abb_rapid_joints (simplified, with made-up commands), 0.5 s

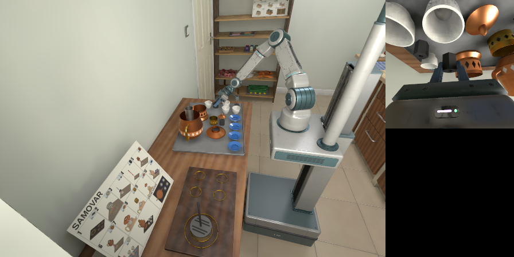R joints 73 53 41 115 -30 -4 -28, 549 -273 82, 64 8 -76, -12 99 0, 31. Torso joints 564. Camera 304 965 827, 27 -75 -61, -96 -28 -8
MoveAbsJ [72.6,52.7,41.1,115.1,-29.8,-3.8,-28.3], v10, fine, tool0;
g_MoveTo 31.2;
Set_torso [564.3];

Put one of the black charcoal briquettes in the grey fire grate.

MoveAbsJ [66.5,40.8,43.5,128.4,-25.7,-8.5,-25.4], v300, fine, tool0;
g_MoveTo 0.0;
